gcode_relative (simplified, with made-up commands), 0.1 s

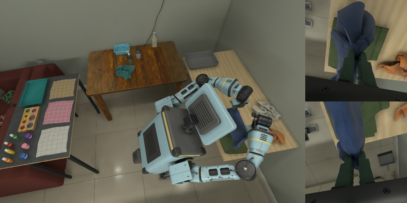R 566 -85 1117, 7 1 -100, 100 -1 7, 10. L 568 132 1118, 8 1 -100, 100 -1 8, 8. Base. Camera -138 -398 2207, 7 55 -83, 98 -17 -4

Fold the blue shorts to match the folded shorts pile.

T1 G91 G1 X0.0 Y0.0 Z0.0 A0.0 B0.0 C0.0 S5.1
T2 G91 G1 X0.0 Y0.0 Z0.0 A0.0 B0.0 C0.0 S5.6
M100 (base) 0.1 0.3 0.0
